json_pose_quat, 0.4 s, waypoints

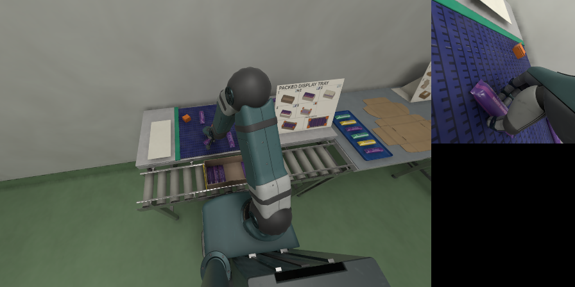R 545 127 880, 14 -22 -97, 83 55 0, 32, tips 16 22 125, 21 69 125, 4 69 126. Base. Head -7 56. Camera 11 164 1610, 56 -7 -83, -12 -99 0
{"arm": {"position": [0.545, 0.127, 0.880], "rotation": [0.114, 0.468, 0.874, -0.063], "gripper": 0.032, "thumb": [0.016, 0.022, 0.125], "index": [0.021, 0.069, 0.125], "middle": [0.004, 0.069, 0.126]}, "base": [0.000, 0.000, 0.000], "head": [-0.121, 0.976]}

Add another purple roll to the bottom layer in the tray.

{"arm": {"position": [0.544, 0.127, 0.893], "rotation": [0.113, 0.468, 0.874, -0.062], "gripper": 0.014, "thumb": [0.017, 0.040, 0.120], "index": [0.021, 0.059, 0.123], "middle": [0.004, 0.063, 0.123]}}
